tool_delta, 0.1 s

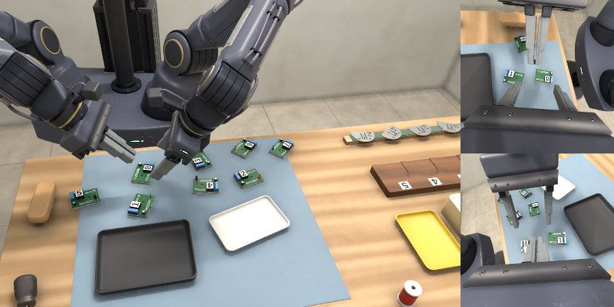R -180 538 592, 65 75 5, -7 13 -99, 3. L -119 555 600, -55 83 12, 5 -11 99, 69. Camera 636, 2 67 75, 100 -4 0

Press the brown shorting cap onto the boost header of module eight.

R478483506489476496497 L507521536506497509502
